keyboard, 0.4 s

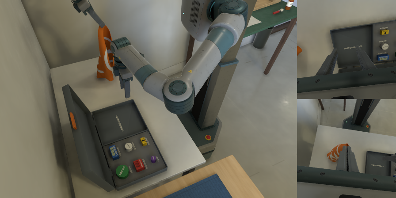R -234 589 1032, 44 87 20, 40 1 -92, 2. L -110 798 764, 0 100 0, 39 0 -92, 59. Base. Camera 1005, 0 75 66, 100 -1 0

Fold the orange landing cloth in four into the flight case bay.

R> d21 f43 s64 k2 j5 x1
